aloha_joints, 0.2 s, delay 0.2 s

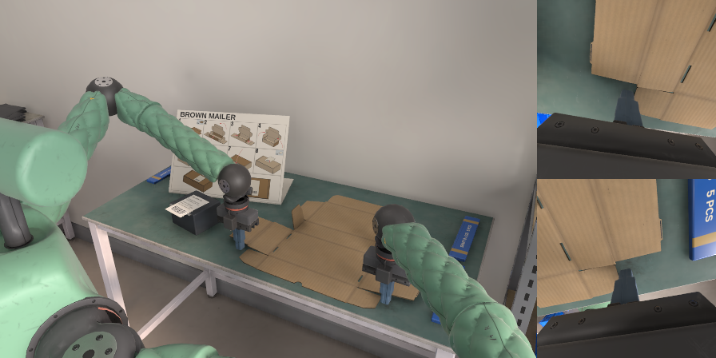R joints 100 56 -102 113 -87 84 -140, 712 -280 22, 0 0 -100, 29 -96 0, 0. L joints 116 43 -119 128 98 -70 95, 591 134 23, 0 0 -100, 29 -96 0, 0. Torso joints 462. Camera -15 -739 770, 57 69 -45, 76 -65 -4
[2.027, 0.754, -2.082, 2.235, 1.713, -1.227, 1.662, 0.00, 1.742, 0.983, -1.773, 1.978, -1.518, 1.473, -2.447, 0.00, 0.462]

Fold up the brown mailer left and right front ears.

[2.026, 0.755, -2.083, 2.234, 1.711, -1.226, 1.661, 0.00, 1.740, 0.980, -1.773, 1.974, -1.518, 1.472, -2.450, 0.00, 0.462]
